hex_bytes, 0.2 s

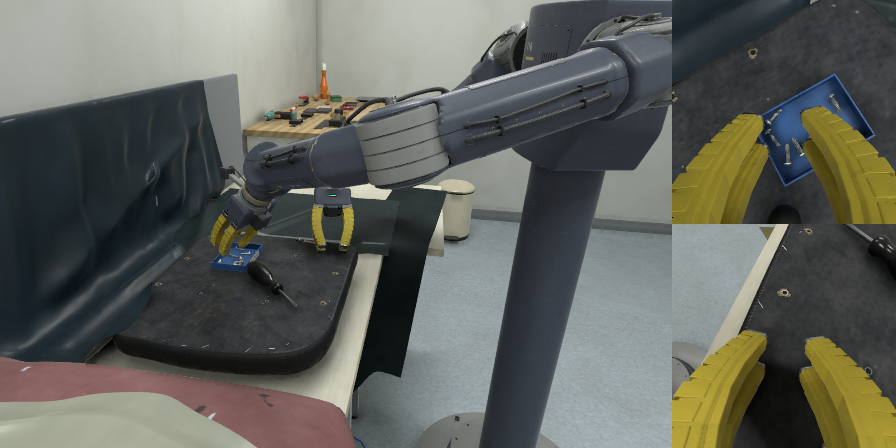R -3 467 954, 2 64 -77, -100 -2 -4, 31. L -232 432 901, -48 81 33, 58 0 82, 31. Camera 563, 0 39 92, 100 -1 0

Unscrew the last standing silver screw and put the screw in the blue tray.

88E81472A8008008008E482E80061C7F88D57F7725
